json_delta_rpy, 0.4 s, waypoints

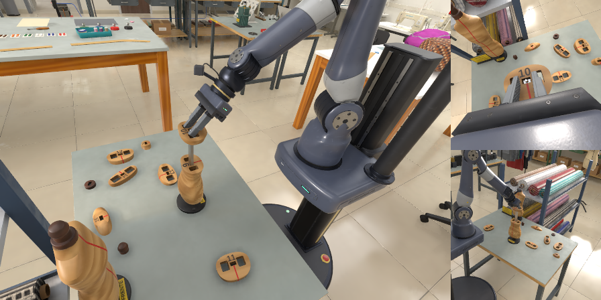R 468 -135 1075, 67 1 -74, 3 -100 0, 27. Base. Camera 646 358 1448, -39 -65 -65, -89 45 9

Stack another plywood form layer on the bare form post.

{"arm": {"position": {"x": 0.0, "y": 0.1, "z": -60.1}, "grip": 0.00}}
